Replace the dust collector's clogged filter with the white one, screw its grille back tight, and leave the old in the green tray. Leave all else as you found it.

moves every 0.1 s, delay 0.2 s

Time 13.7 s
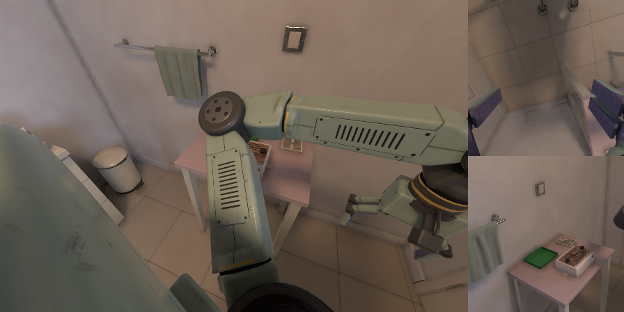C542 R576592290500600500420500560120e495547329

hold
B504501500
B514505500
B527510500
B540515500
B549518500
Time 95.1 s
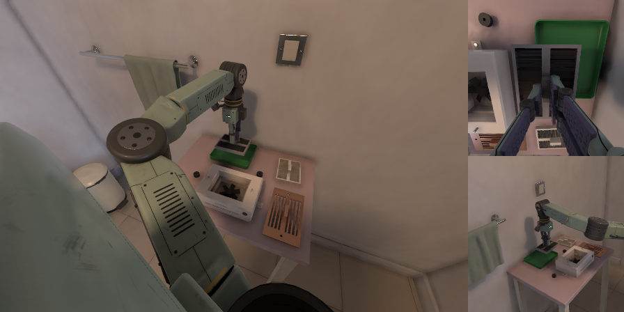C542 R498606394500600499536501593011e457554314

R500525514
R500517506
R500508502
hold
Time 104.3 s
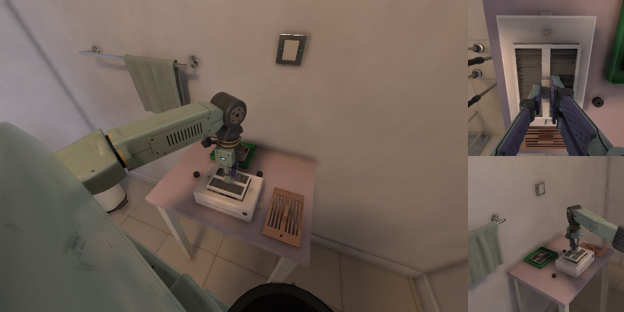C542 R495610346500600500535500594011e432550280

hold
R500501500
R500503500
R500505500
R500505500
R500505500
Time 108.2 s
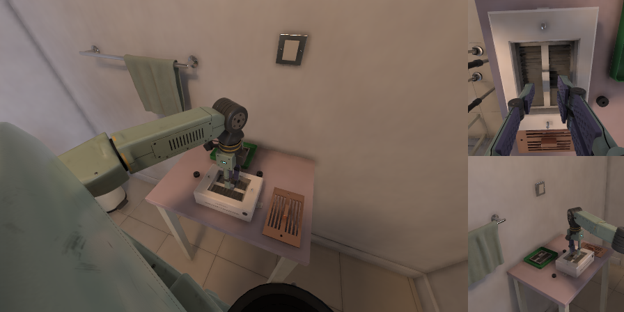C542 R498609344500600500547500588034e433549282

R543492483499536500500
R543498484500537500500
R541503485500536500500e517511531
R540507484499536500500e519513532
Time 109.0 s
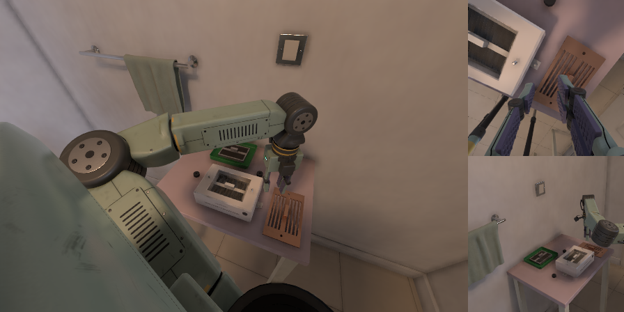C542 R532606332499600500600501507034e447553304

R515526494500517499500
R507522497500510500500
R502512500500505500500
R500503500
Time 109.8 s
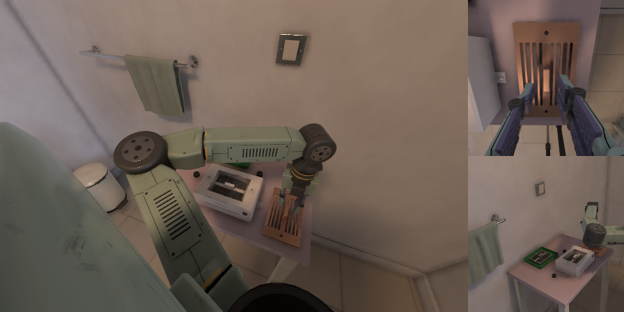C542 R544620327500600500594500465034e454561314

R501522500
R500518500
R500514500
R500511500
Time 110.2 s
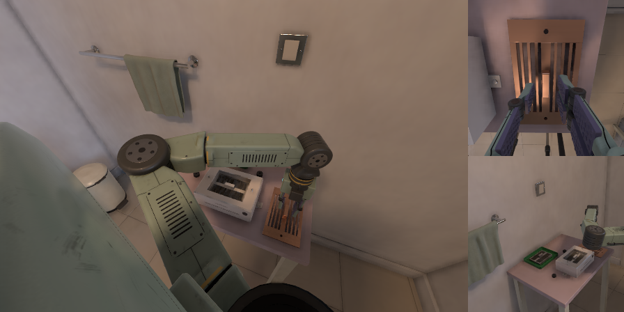C542 R544627327500600500594500465034e455564315

R500506500
hold
hold
R500499500500500500474
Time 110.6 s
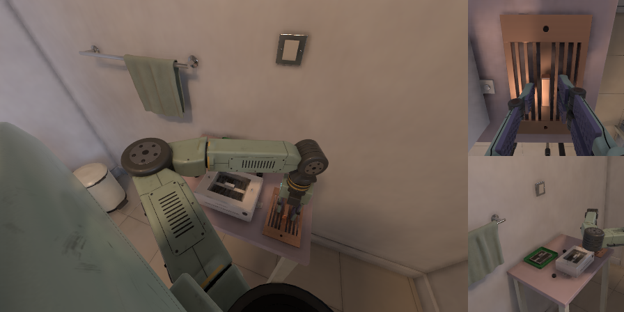C542 R544632327500600500594500465034e455566315

hold
R500500500
hold
hold
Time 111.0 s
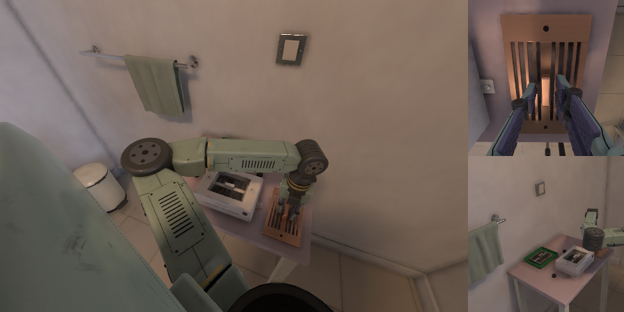C542 R544632327500600500594500465024e454566315

hold
hold
R500500500500500500495
R500498500500499500500
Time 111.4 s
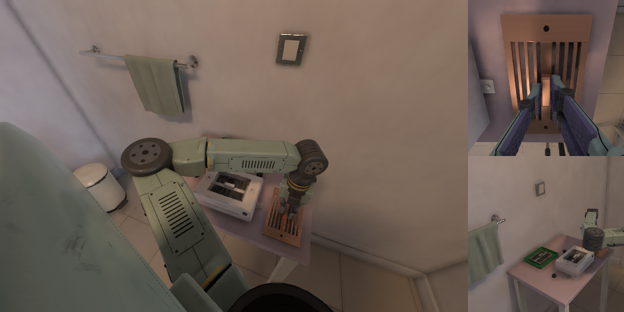C542 R544632327500600500594500465013e454566315

R500488500500497500500
R499476501500495500500
R496462502500488500500
R492452503500480500500
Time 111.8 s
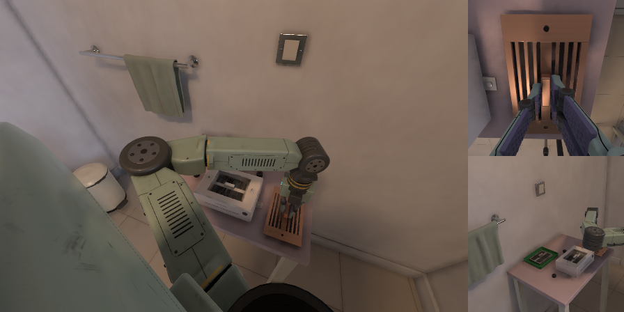C542 R544628327500600500595500468013e454565315

R485449505500473500500e489475483
R478453508500470500500
R473462511500469500500
R468468513500468500500
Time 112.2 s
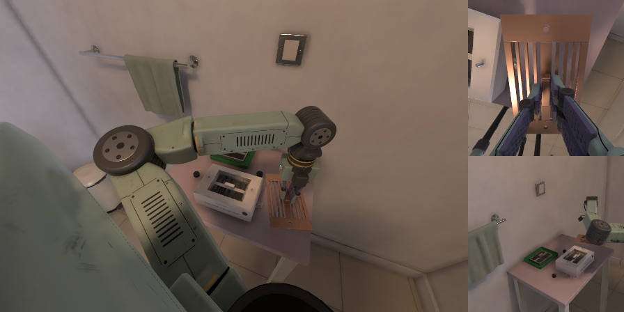C542 R539608329500600500600500499013e452555310

R464477514500468500500
R461484515500469500500
R458491517500469501500
R456498517500469501500
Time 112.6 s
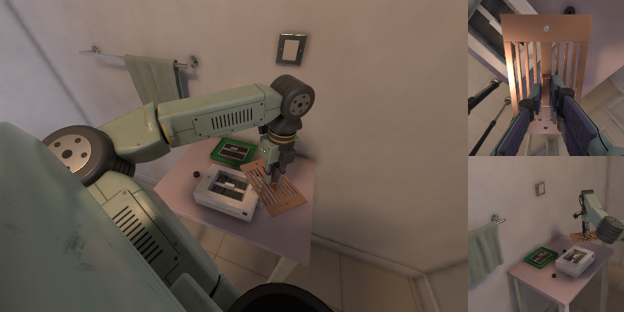C542 R522595335501600501586499551013e442546294

R457506516500471500500
R460512515500474500500
R466517514500478501500
R474519510500483501500
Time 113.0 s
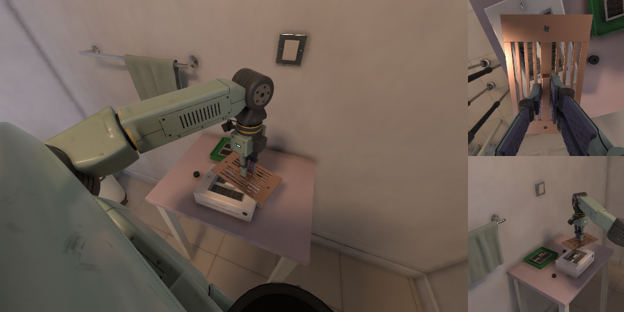C542 R503597342501600500555500583013e435545283

R482521507500488500500
R490520504500492500500e494511498
R495516502501495500500
R499511501501497500500
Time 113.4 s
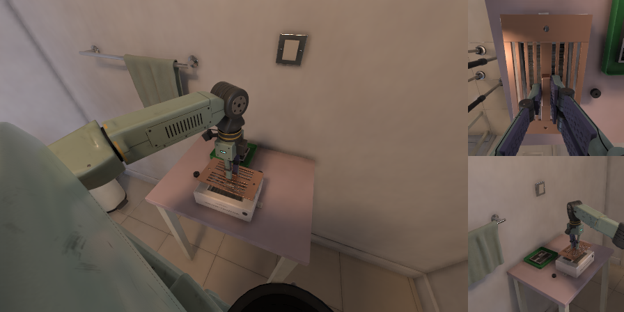C542 R495605346500600500538500592013e433547280

R500506500
hold
hold
hold
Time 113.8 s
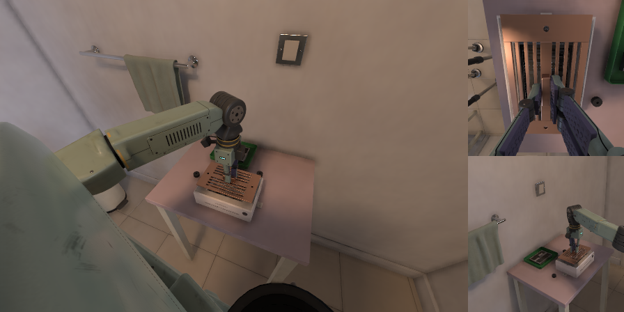C542 R495609346500600500535500594013e432550280

R500500499
R500501499
R500503500
R500504500
R500505500
R500505500
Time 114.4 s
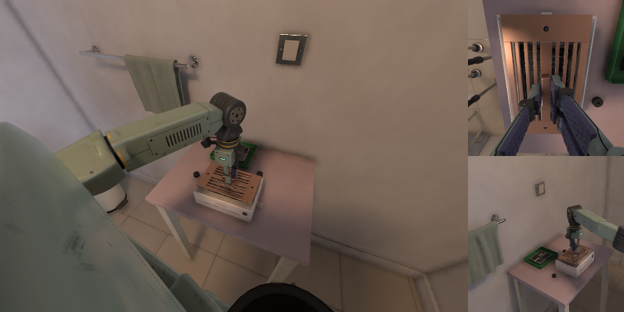C542 R495611346500600500535500594013e432551280

R500505500
R500505500
R500505500
R500505500
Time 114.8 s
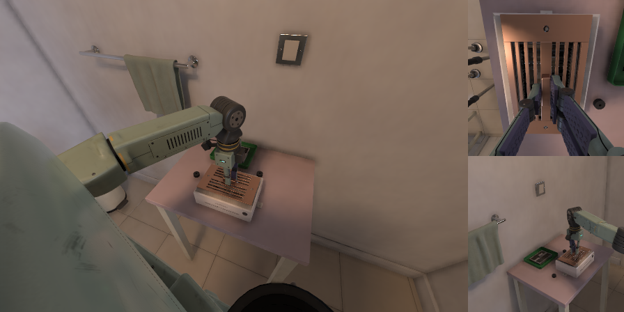C542 R495613346500600500535499594013e432551280

R500503500
R500502500
hold
hold
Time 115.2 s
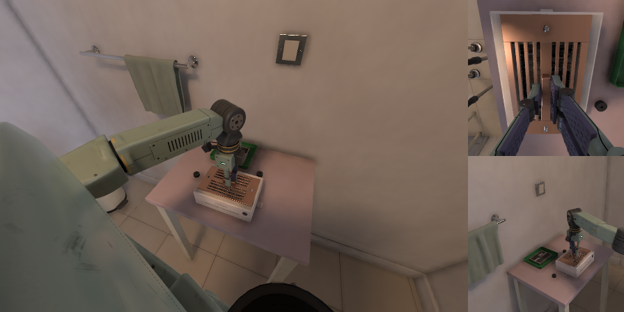C542 R495614346500600500535500594013e432552281

R500500500
hold
hold
hold
R500500500500500500527
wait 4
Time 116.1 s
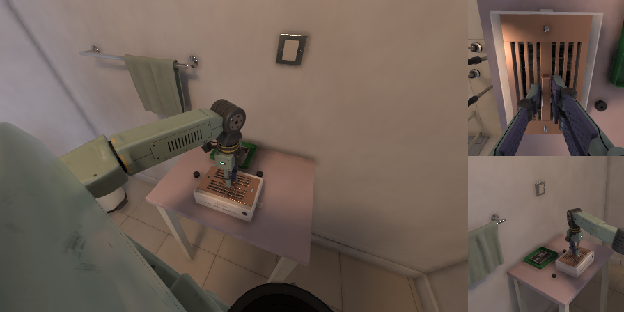C542 R495614346500600500535499594020e431552281

hold
hold
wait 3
R500487500
R498475501
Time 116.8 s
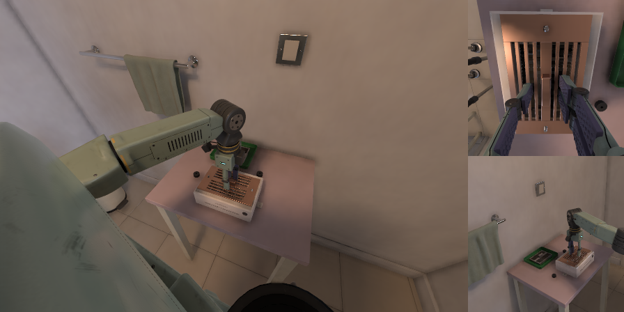C542 R495614346500600500535500594040e432552281

R485472509
R471478520500499500500
R462494527499493500500
R458510530499486501500
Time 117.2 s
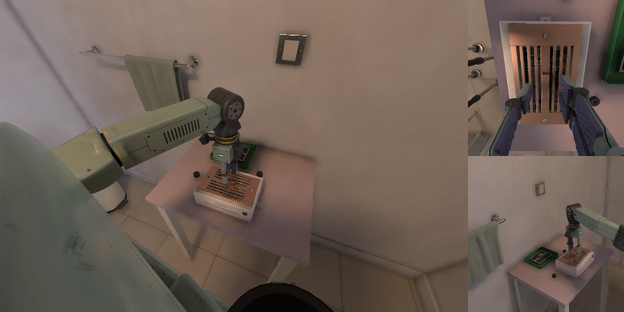C542 R492606348500600501535499594040e432549279

R457522530500480501500
R458526528501477500500
R462527525501478500500
R469526522501482501500e499515508
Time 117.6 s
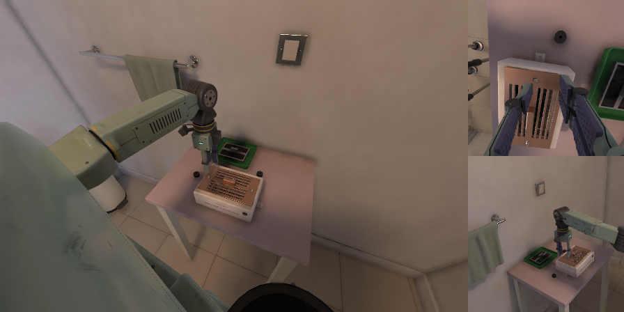C542 R474608360500600499517501599040e432551280

R478523515501488501500e499514507
R486519510501493501500e499511504
R493510505501497501500
R498504501
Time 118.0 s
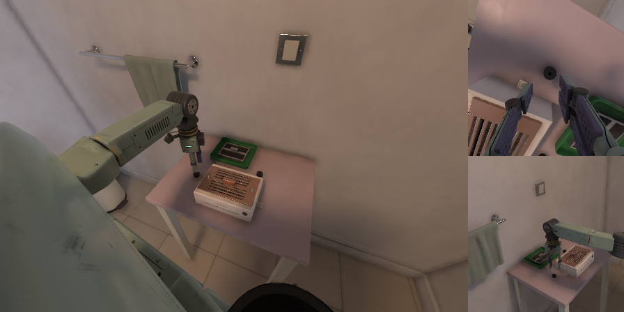C542 R459620369500600500489500599040e431558283

hold
hold
R501509500
R501518500
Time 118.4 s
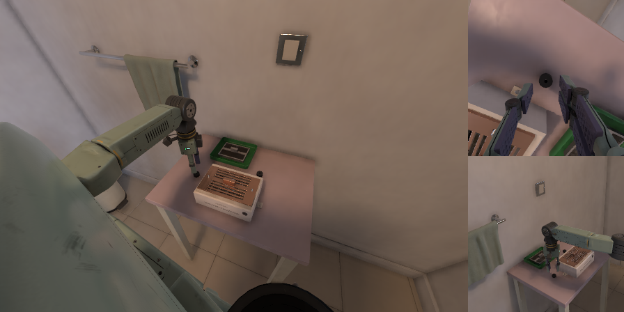C542 R458622370500600500487500599040e431558284

R501522500
R501520500
R500515500
R500511500
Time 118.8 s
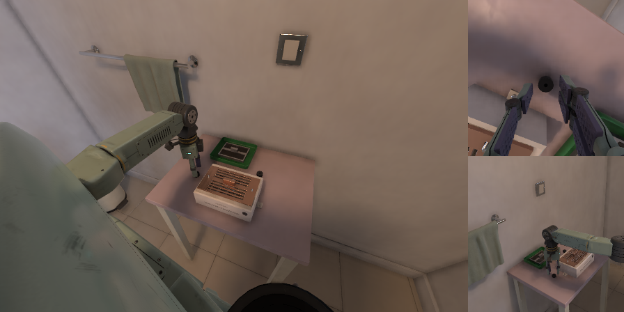C542 R458628370500600500487500599040e431561284

R500505500
hold
hold
R500500500500500500482
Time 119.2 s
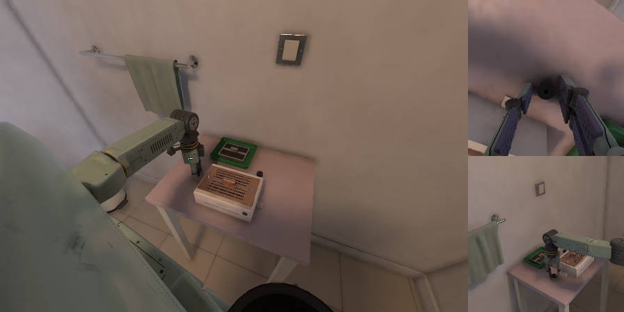C542 R459633370500600500487500599040e430563284

hold
hold
hold
hold
hold
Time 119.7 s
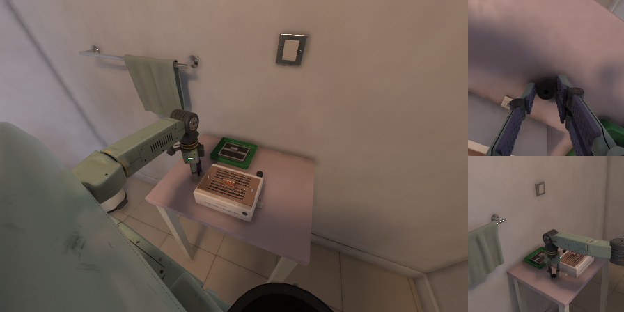C542 R459633370500600500487500599027e430563284

R500494500500498500500
R500483500500496500500
R503470496500493500500
R508460491500488500500
